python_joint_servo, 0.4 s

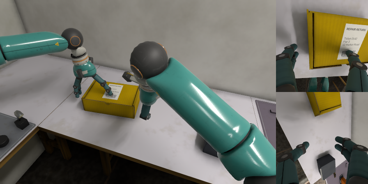R joints 120 40 -52 93 -112 100 -110, 598 9 168, 47 11 -88, 88 2 47, 69, tips 0 -44 146, 12 43 146, -12 43 147. L joints 126 75 -92 75 -67 79 -45, 629 298 66, 7 -18 -98, 34 -92 19, 126, tips 0 75 145, 12 -73 147, -12 -73 147. Torso joints 322. Base. Camera 215 -151 537, 68 39 -62, 51 -86 2
right.servo_j([2.094, 0.695, -0.905, 1.620, -1.955, 1.750, -1.918])
right.gripper.move(0.069)
right.move_thumb(0.000, -0.044, 0.146)
right.move_index(0.012, 0.043, 0.146)
right.move_middle(-0.012, 0.043, 0.147)
left.servo_j([2.206, 1.305, -1.604, 1.303, -1.170, 1.387, -0.781])
left.gripper.move(0.126)
left.move_thumb(0.000, 0.075, 0.145)
left.move_index(0.012, -0.073, 0.147)
left.move_middle(-0.012, -0.073, 0.147)
torso.move(0.322)
base.move(0.000, 0.000, 0.000)

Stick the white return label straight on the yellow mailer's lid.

right.servo_j([2.093, 0.695, -0.906, 1.616, -1.956, 1.748, -1.922])
right.gripper.move(0.070)
right.move_thumb(0.000, -0.043, 0.146)
left.servo_j([2.187, 1.297, -1.608, 1.303, -1.175, 1.375, -0.783])
left.move_thumb(0.000, 0.074, 0.145)
